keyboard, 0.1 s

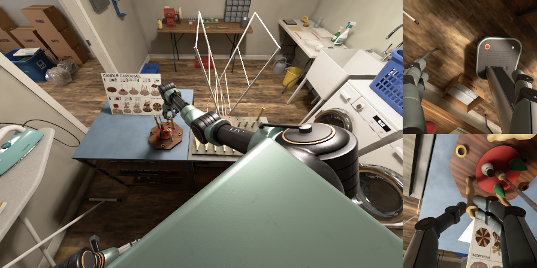R -192 647 587, -11 98 15, -88 -3 -48, 8, tips 0 -12 145, 12 13 146, -12 13 146. L -308 673 -91, -4 100 -2, 81 4 59, 126, tips 0 75 145, 12 -74 147, -12 -74 147. Base. Camera 1597, 0 82 57, 100 0 0

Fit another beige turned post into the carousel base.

R> x8 thumb 0 -4 2 index 0 2 1 middle 0 3 1
